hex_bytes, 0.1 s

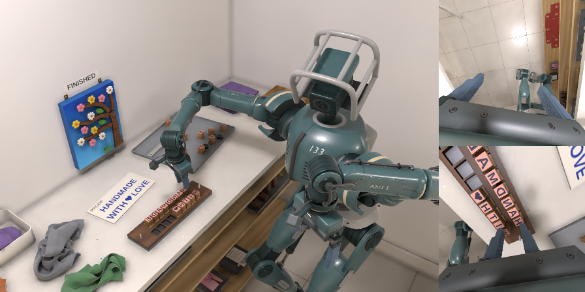R -148 1032 1196, 11 99 9, -62 0 78, 33. L 201 763 664, 0 100 0, -48 0 88, 110. Base. Camera 1927, -1 59 81, 100 1 0

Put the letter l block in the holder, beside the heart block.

71390A81D82882B977B39800800800800800800000800800800
